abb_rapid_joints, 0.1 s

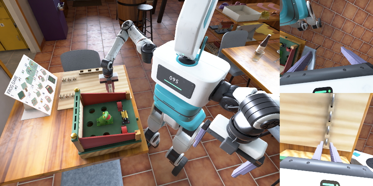R joints 79 114 -110 129 -106 64 140, 200 -470 69, 0 0 -100, -85 53 0, 28. L joints -6 125 35 116 -47 96 -139, 319 304 419, 0 0 -100, 0 100 0, 128. Torso joints 386. Base. Camera 647 256 939, -50 -47 -73, -70 71 2
T_ROB_R: MoveAbsJ [78.9,114.5,-110.1,128.8,-106.4,63.9,139.7], vmax, fine, tool0;
T_ROB_R: g_MoveTo 27.8;
T_ROB_L: MoveAbsJ [-6.1,124.8,35.4,116.0,-47.0,95.6,-138.7], vmax, fine, tool0;
T_ROB_L: g_MoveTo 128.0;
Set_torso [386.2];
Set_base [0.0,0.0,0.0];

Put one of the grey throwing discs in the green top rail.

T_ROB_R: MoveAbsJ [78.5,113.7,-111.3,128.0,-107.2,62.4,140.0], vmax, fine, tool0;
